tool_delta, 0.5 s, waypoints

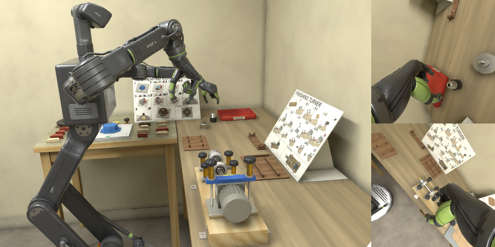R -27 239 1067, -32 94 -12, 88 34 33, 26, tips 15 18 124, 15 75 126, 7 44 74, -10 40 66, -22 39 60. L 138 455 1895, 19 90 39, -90 0 44, 37, tips 15 -11 124, 15 -83 126, 6 -44 74, -10 -40 66, -21 -39 59. Base. Camera 1407, -1 29 96, 100 5 0

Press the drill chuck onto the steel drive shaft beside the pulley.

R504501499499499499500t500500500i500501500m500500500r500500500l500500500 L499502503500500500501t500501500i500500500m500501500r500500500l500500500
